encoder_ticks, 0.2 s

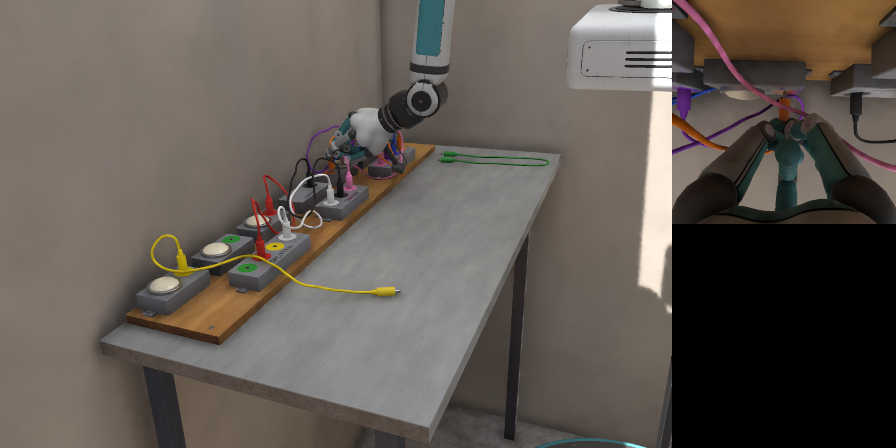R joints 18 63 111 -19 -52 -35, 669 -132 85, 85 -1 -53, 42 61 67, 19, tips 0 22 112, -6 5 128, 7 4 144, 15 -17 85, -6 -5 143. Torso joints 884. Base. Camera 78 1074 473, 41 -83 -38, -91 -42 -5
2257,2766,3307,1829,1452,1646,19,0,22,112,-6,5,128,7,4,144,15,-17,85,-6,-5,143,884,0,0,2048

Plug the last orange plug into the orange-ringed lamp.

2256,2774,3302,1831,1449,1644,21,0,27,103,-16,5,117,-4,-6,134,12,-17,93,6,2,134,884,0,0,2048
